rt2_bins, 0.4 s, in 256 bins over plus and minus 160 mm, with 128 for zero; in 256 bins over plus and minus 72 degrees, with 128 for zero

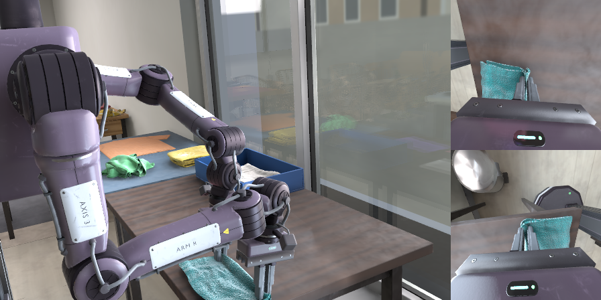R 411 -157 19, -14 0 -99, -99 -1 14, 7. L 408 40 18, -14 0 -99, 99 1 -14, 5. Base. Camera 4 -894 544, 41 88 -25, 89 -45 -8

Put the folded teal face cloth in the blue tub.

0 125 128 132 128 125 128 243 125 128 132 128 125 128 255 128 128 128
